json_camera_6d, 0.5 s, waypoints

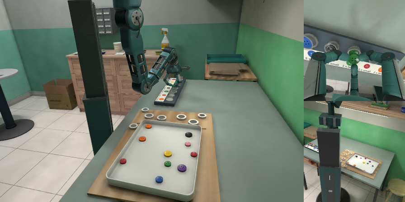R 147 -100 1293, 4 91 40, -51 36 -78, 25, tips 0 -22 137, 17 10 137, -18 10 137. Base. Camera 509, -4 -91 -41
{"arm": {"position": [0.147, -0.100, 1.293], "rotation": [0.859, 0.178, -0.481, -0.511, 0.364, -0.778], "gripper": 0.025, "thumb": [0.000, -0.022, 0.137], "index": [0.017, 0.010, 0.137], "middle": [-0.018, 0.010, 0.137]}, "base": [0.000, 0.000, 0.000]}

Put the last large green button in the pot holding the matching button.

{"arm": {"position": [0.145, -0.087, 1.299], "rotation": [0.859, 0.178, -0.481, -0.511, 0.364, -0.778], "gripper": 0.010, "thumb": [0.000, -0.014, 0.133], "index": [0.009, 0.004, 0.131], "middle": [-0.009, 0.001, 0.130]}, "base": [0.000, 0.000, 0.000]}
